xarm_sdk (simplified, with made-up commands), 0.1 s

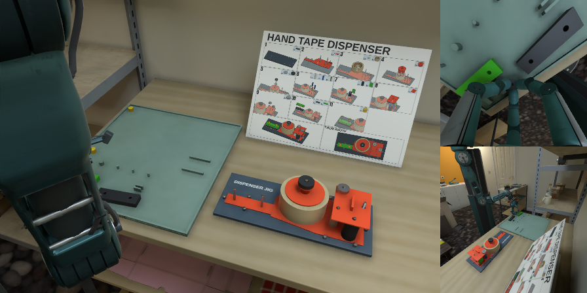R 47 380 32, 0 0 -100, -39 -92 0, 10, tips 0 -14 151, 11 7 151, -11 6 150. Base. Camera 138 -265 614, 30 72 -63, 92 -39 -1
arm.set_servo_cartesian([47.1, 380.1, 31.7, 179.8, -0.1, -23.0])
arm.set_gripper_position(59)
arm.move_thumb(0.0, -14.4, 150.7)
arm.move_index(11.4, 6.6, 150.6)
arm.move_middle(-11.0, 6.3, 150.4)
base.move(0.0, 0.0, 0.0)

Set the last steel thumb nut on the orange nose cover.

arm.set_servo_cartesian([47.1, 380.4, 41.2, 179.8, -0.1, -23.0])
arm.set_gripper_position(0)
arm.move_thumb(0.0, -11.9, 149.7)
arm.move_index(6.6, 3.7, 148.7)
arm.move_middle(-6.6, 3.9, 148.5)
